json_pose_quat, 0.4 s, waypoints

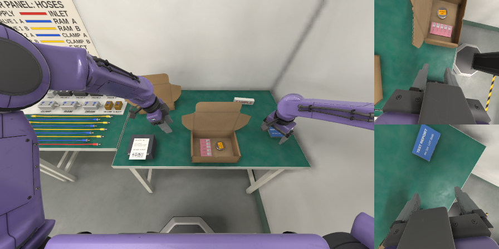R 512 -406 132, 8 -17 -98, -82 -57 3, 88. L 513 80 196, -1 -38 -93, -100 1 0, 42. Base. Head 0 52. Camera 124 -1 700, 62 0 -79, 0 -100 0
{"right": {"position": [0.512, -0.406, 0.132], "rotation": [0.056, 0.884, -0.458, 0.076], "gripper": 0.088}, "left": {"position": [0.513, 0.080, 0.196], "rotation": [0.137, 0.692, -0.696, 0.134], "gripper": 0.042}, "base": [0.000, 0.000, 0.000], "head": [-0.001, 0.906]}

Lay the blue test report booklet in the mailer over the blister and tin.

{"right": {"position": [0.603, -0.505, 0.106], "rotation": [0.093, 0.715, -0.687, 0.089]}, "left": {"position": [0.513, 0.081, 0.196]}, "head": [-0.002, 0.904]}
